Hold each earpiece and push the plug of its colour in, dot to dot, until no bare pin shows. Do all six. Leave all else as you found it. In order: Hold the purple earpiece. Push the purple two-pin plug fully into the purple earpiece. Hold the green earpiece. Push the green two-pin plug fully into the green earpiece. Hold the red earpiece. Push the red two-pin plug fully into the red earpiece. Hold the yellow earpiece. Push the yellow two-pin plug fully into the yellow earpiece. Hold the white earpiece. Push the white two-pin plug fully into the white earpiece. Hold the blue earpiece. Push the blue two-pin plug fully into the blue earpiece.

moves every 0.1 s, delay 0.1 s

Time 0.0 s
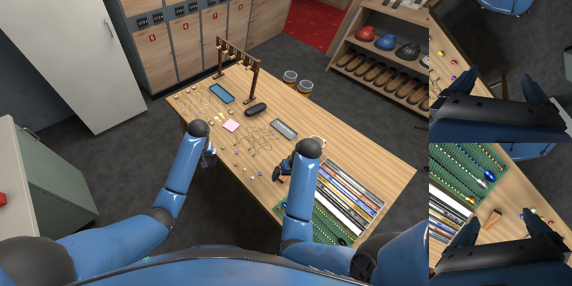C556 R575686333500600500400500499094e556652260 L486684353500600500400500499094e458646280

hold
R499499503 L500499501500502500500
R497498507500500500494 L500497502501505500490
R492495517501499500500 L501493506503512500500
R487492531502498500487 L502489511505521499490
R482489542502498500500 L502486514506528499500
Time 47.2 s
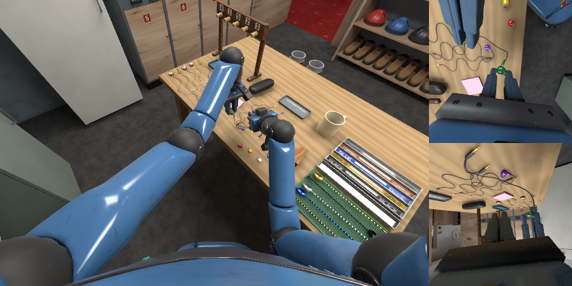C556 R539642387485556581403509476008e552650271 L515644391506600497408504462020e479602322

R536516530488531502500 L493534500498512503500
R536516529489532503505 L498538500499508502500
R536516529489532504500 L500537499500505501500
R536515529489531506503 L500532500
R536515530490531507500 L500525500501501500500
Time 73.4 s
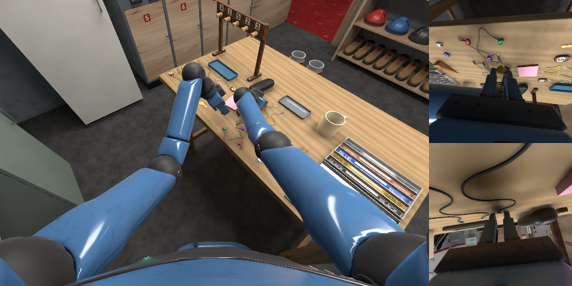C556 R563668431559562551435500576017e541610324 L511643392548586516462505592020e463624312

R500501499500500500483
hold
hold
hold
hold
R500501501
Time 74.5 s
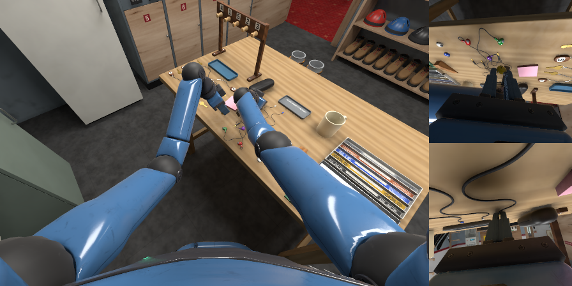C556 R563668431559562551435500576004e541610325 L511643392548586516462505592020e463624312

R498488498501499498500 L495491522497487497500
R494481494502499496500 L491486533496479496500
R487477485504498491500 L489482540496474495500
R480475477506497485500 L488481543496472494500
R474476469508496481500 L493482540496473494500
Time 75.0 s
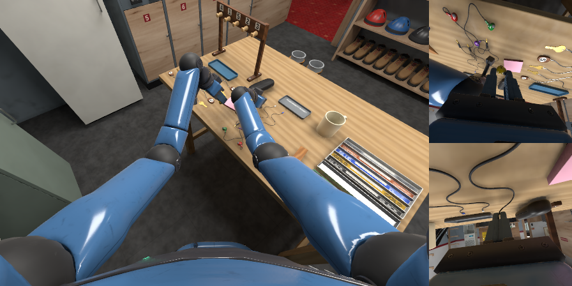C556 R560661427562557554433502575004e539620317 L508638406547585525437513577020e462616319

R470476466510495479500 L501485534497476493500
R469477464511494479500 L517490520498483492500
R469476465512494479500 L533496506498490492500
R470476465512493479500 L545500496499496492500
R471476466512492480500 L549502492499498492500
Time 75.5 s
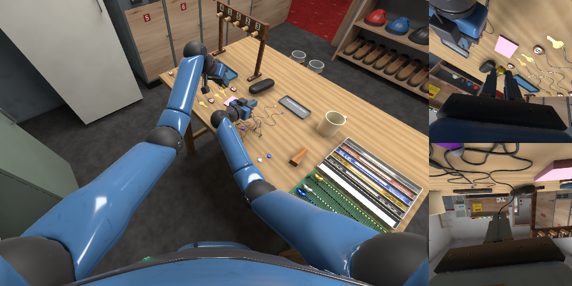C556 R544648409570521568429514569004e534637295 L514632420547580536417528548020e466606325

R475477473511493483500 L546503490498499493500
R481478483509494486500 L540502491498500493500
R491481495505496491500 L528501494499500495500
R499485505 L515500498
R502490507501500499500 L506500499500500499500
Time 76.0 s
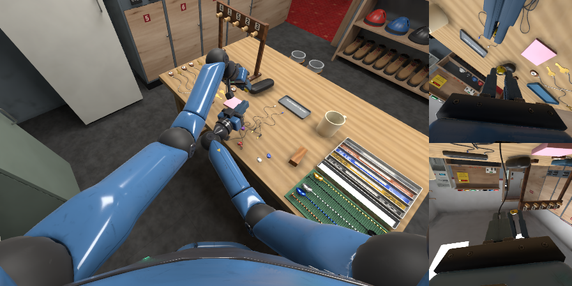C556 R533637398563491577426524563004e534644283 L536633416556575535420539545020e474604323

R502494505
hold
hold
hold
hold
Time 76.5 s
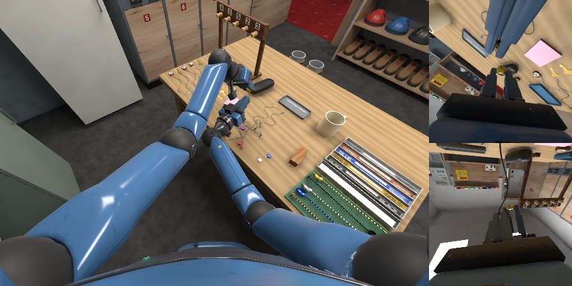C556 R534634400563489577426524563004e534644284 L537633416557574535420540545020e475604322

hold
hold
hold
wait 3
R500501504
R501502508500499499500
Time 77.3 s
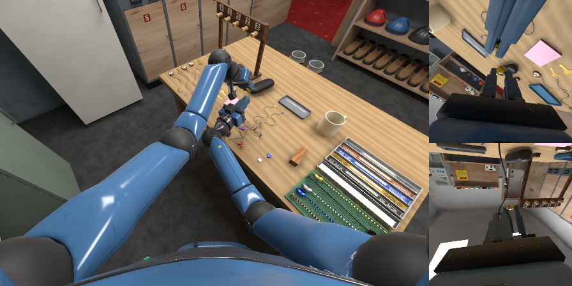C556 R534634400563489577426524563004e534644284 L537633416557574535420540545020e475604322

R501503514499499499500
R501504518
R501503517499499500500
R501501513
R501499507
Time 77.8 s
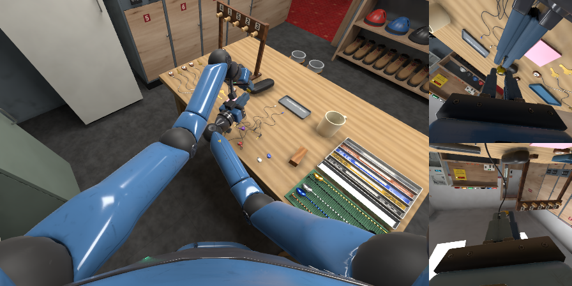C556 R534636407562489578426525562004e533641290 L537633416557575535420540545020e475604322

R501498503
R500498501
R500498501
R500498501
R501498500
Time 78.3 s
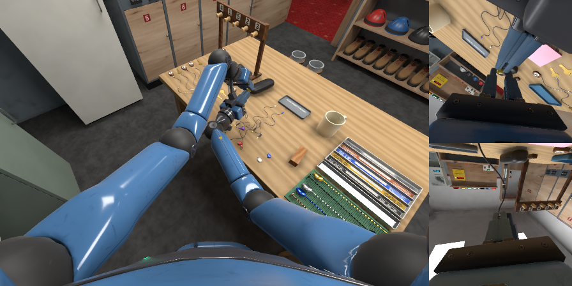C556 R535635410562490578426525562004e533640292 L537633416557575535420540545020e475604322

hold
R500498500
hold
R499499501
hold
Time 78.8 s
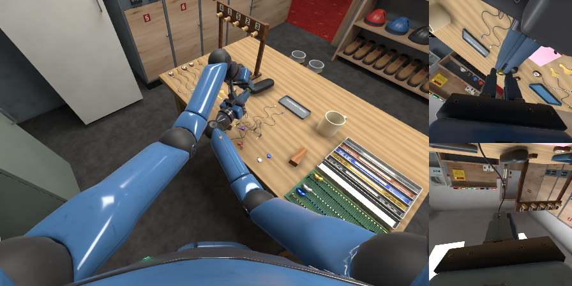C556 R535635410562490578426525562004e533639292 L537633416557574535420540545020e475604322

R501500501
hold
R502499500
R501498500
R500498500
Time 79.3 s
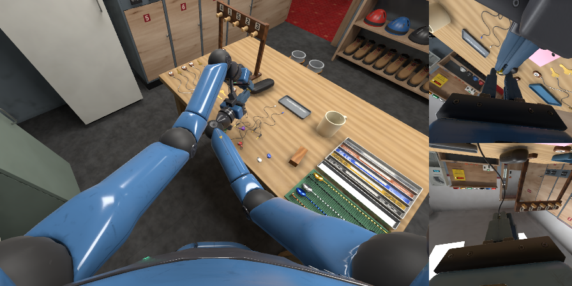C556 R535635410561490578426525562004e533639292 L537633416557574535420540545020e475604322

hold
hold
hold
hold
R501497501501500499500
R501495502
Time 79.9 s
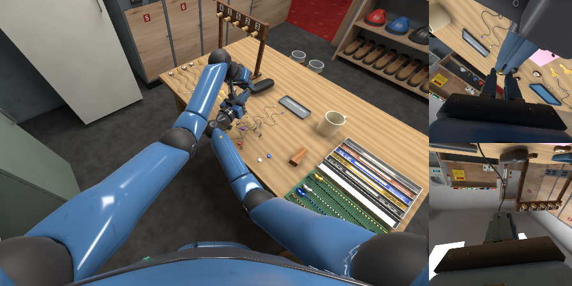C556 R535634410562490578426525562004e533639292 L537633416557574535420540545020e475604322

R501494503502499499500
R502492504502499498500
R502491505503499498500
R503489506503500498500
R503488506503500498500
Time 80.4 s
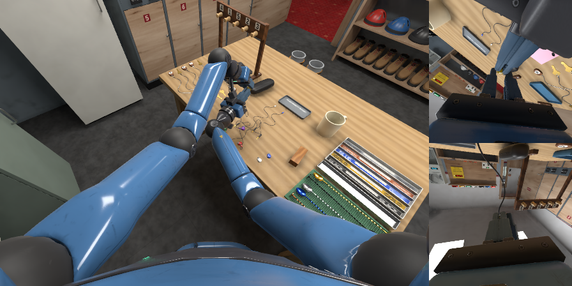C556 R535633411561488578426525562004e533639292 L537631417558573537420540546020e475604323

R503488506503499498500
R503489506
hold
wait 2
R502492504
R502494503502500499500
